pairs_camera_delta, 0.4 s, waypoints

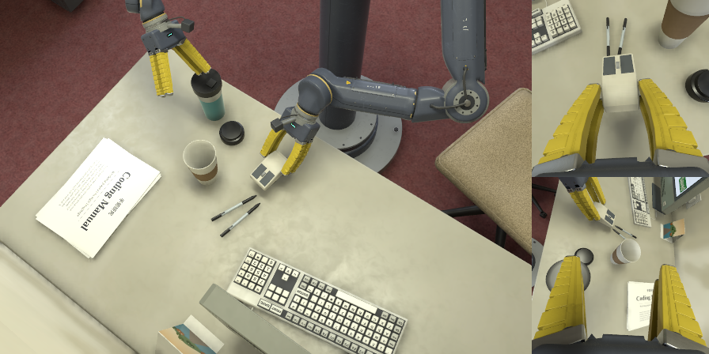R -200 -232 1512, 40 86 32, -60 51 -62, 110. L 31 -39 1608, -43 75 51, -69 -63 36, 57. Camera 1518, -7 -41 -91

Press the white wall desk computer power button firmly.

L: position x=+7 y=-31 z=+45 rotation rx=-0.4 ry=-0.3 rz=+2.2 grip=-10
